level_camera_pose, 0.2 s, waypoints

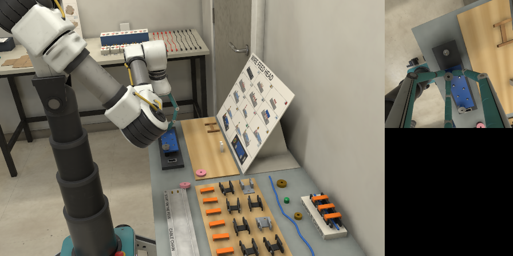R -143 657 1185, 0 100 0, 75 0 -66, 18, tips 0 -16 199, 13 8 199, -14 6 199. Camera 715, -3 49 87, 100 5 0
R464664546500600500575500434018t500500500i500500500m500500500

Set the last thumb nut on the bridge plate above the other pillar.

R464664546500600500578500437005t500501500i498499500m502498499
